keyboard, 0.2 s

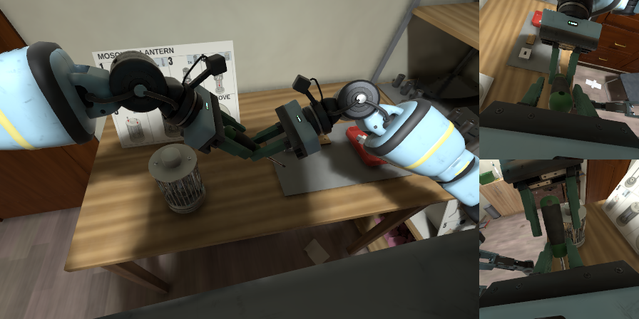R 30 348 299, -88 45 -18, -20 0 98, 26. L 4 319 297, 70 71 12, 17 -1 -98, 56. Base. Head -12 52. Camera 1337, 0 79 61, 100 0 0

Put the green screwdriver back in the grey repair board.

R> d8 f7 w2 x7 L> a10 r10 s2
